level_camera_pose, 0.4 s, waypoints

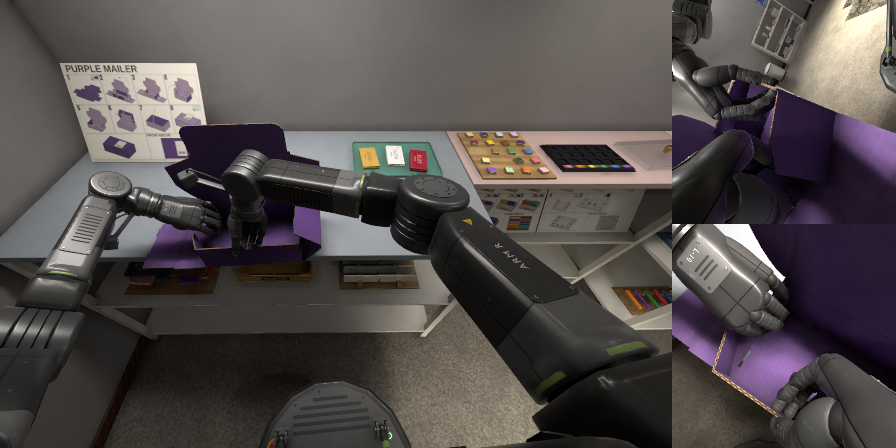R -228 497 326, -22 81 -54, -20 51 84, 1, tips 16 41 123, 22 57 125, 4 59 124, -12 56 121, -27 55 110. L -329 539 419, 27 89 36, -95 18 27, 0, tips 20 -43 123, 26 -56 126, 3 -52 125, -12 -52 120, -27 -51 109. Base. Head -5 47. Camera 1340, 0 77 63, 100 -1 0
R443624332478581446480551584001t500500500i500500500m500500500r500500500l500500500 L418635355527589536405518527000t500500500i500500500m500500500r500500500l500500500 B500500500 E500500

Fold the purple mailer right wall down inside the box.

R443624331478580444480553583000t502529485i498485493m500490496r500497499 L418639354533583544409515539000t500472485i493520490m501506496l500500499
